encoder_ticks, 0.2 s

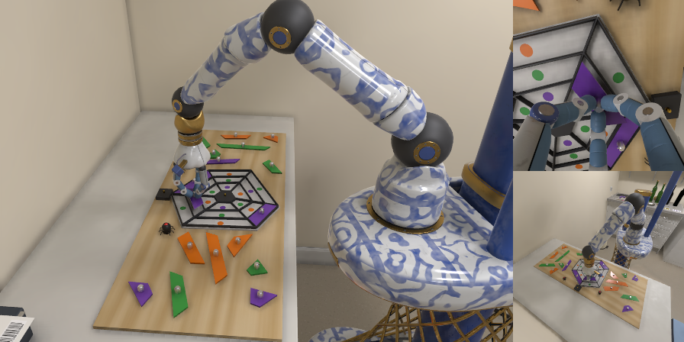R joints 19 48 -20 90 20 46 8, 496 -277 58, 0 0 -100, 58 -82 0, 8, tips 0 -12 146, 10 6 146, -10 6 146. Torso joints 532. Base. Camera 521 655 675, -17 -84 -51, -98 19 2
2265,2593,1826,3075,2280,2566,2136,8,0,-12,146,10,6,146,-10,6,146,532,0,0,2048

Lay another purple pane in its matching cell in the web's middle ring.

2269,2608,1832,3076,2284,2550,2132,0,0,-4,142,0,0,140,0,0,141,532,0,0,2048
